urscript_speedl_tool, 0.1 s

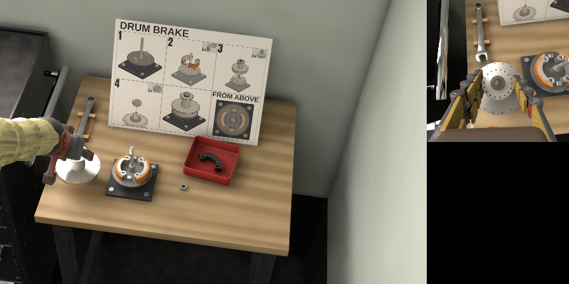R -249 1328 1109, 9 84 54, 98 1 -19, 51. Base. Camera 1447, 5 75 66, 100 -7 0

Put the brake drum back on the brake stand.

speedl(in_tool([0.137, 0.086, -0.153, -0.11, 0.00, 0.23]), a=5)
rq_move(175)
set_base([0.000, 0.000, 0.00])
